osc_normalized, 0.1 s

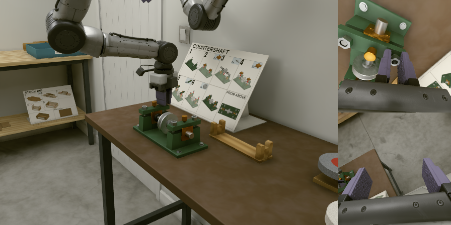R 593 -162 454, 25 72 -64, 94 -34 -1, 94. L 195 5 105, 0 0 -100, 24 -97 0, 16. Base. Camera -651 594 437, 76 -55 -34, -58 -81 2

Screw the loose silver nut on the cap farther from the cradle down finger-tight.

[0.000, 0.000, 0.000, 0.000, 0.000, 0.000, -1.00, -0.005, -0.003, -0.001, 0.000, 0.001, -0.336, 1.00, 0.000, 0.000, 0.000]
